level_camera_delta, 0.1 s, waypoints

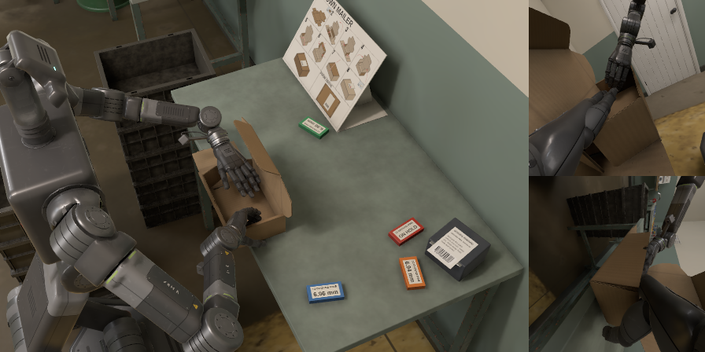R -59 1377 977, 70 67 24, -38 7 92, 55, tips 15 12 125, 21 82 125, 4 82 125, -12 82 122, -27 85 109. L -138 1410 1165, 11 91 -40, -54 39 74, 28, tips 56 -104 74, 27 -144 96, 4 -150 106, -17 -144 98, -40 -123 85. Base. Camera 1415, -2 76 65, 100 3 0

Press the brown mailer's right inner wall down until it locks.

R496464497501499499501t500498500i500500500m500501500r500501500l500500500 L494514497495501505499i500501501m500497496r500500500l500500500 B500500500
